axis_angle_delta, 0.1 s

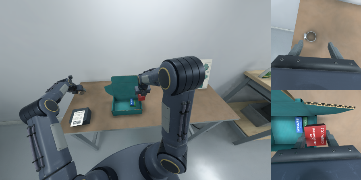R 480 -236 128, 20 -4 -98, -18 -98 0, 56. L 775 263 69, 50 -9 -86, -16 -99 0, 75. Base. Head -20 46. Camera 49 -27 699, 65 -24 -73, -34 -94 0

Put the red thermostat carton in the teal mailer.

right position: 1.0 2.8 0.1; rotation: 0.19 -0.08 -0.98 0.6; gripper: 4.7
left position: 2.7 1.7 -0.4; rotation: -0.38 -0.82 0.43 0.6
base: 0.0 0.0 0.0
